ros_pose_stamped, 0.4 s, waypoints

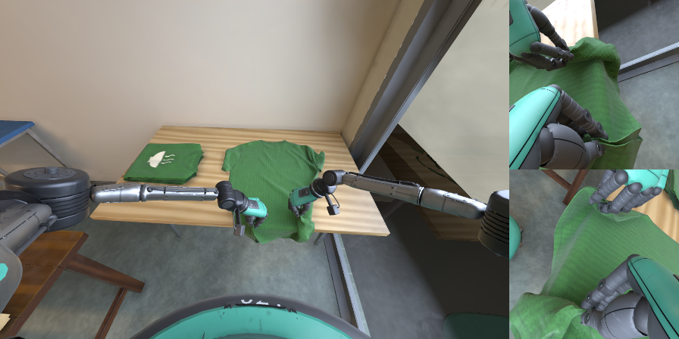R 435 -154 855, -2 -15 -99, 8 99 -15, 0, tips 15 39 125, 22 53 126, 5 53 127, -13 47 122, -27 49 109. L 377 20 861, -3 11 -99, -33 94 11, 0, tips 12 -41 124, 22 -50 126, 2 -52 127, -12 -47 121, -28 -49 109. Base. Head 3 46. Camera 85 4 1464, 69 4 -72, 5 -100 0
right_pose: {position: {x: 0.4347, y: -0.1544, z: 0.8551}, orientation: {x: -0.042, y: -0.996, z: 0.076, w: 0.006}}
right_gripper: {position: 0.0000}
right_thumb: {thumb_x: 0.0150, thumb_y: 0.0392, thumb_z: 0.1254}
right_index: {index_x: 0.0216, index_y: 0.0526, index_z: 0.1263}
right_middle: {middle_x: 0.0046, middle_y: 0.0529, middle_z: 0.1269}
right_ring: {ring_x: -0.0130, ring_y: 0.0471, ring_z: 0.1215}
right_little: {little_x: -0.0272, little_y: 0.0492, little_z: 0.1093}
left_pose: {position: {x: 0.3768, y: 0.0197, z: 0.8607}, orientation: {x: 0.169, y: -0.984, z: -0.055, w: 0.004}}
left_gripper: {position: 0.0000}
left_thumb: {thumb_x: 0.0123, thumb_y: -0.0407, thumb_z: 0.1241}
left_index: {index_x: 0.0223, index_y: -0.0502, index_z: 0.1256}
left_middle: {middle_x: 0.0025, middle_y: -0.0521, middle_z: 0.1272}
left_ring: {ring_x: -0.0124, ring_y: -0.0473, ring_z: 0.1213}
left_little: {little_x: -0.0278, little_y: -0.0486, little_z: 0.1092}
base: {forward: 0.0000, left: 0.0000, turn_left: 0.000}
head: {pan: 0.051, tilt: 0.798}

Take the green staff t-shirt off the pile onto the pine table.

right_pose: {position: {x: 0.4223, y: -0.2088, z: 0.8820}, orientation: {x: -0.042, y: -0.999, z: 0.030, w: 0.004}}
right_thumb: {thumb_x: 0.0216, thumb_y: 0.0846, thumb_z: 0.0979}
right_index: {index_x: 0.0179, index_y: 0.0258, index_z: 0.1120}
right_middle: {middle_x: 0.0052, middle_y: 0.0376, middle_z: 0.1182}
right_ring: {ring_x: -0.0130, ring_y: 0.0470, ring_z: 0.1215}
right_little: {little_x: -0.0272, little_y: 0.0494, little_z: 0.1093}
left_pose: {position: {x: 0.3667, y: 0.0797, z: 0.8805}, orientation: {x: 0.365, y: -0.930, z: 0.041, w: -0.022}}
left_thumb: {thumb_x: 0.0217, thumb_y: -0.0825, thumb_z: 0.0987}
left_index: {index_x: 0.0174, index_y: -0.0249, index_z: 0.1117}
left_middle: {middle_x: 0.0053, middle_y: -0.0354, middle_z: 0.1180}
left_ring: {ring_x: -0.0124, ring_y: -0.0472, ring_z: 0.1213}
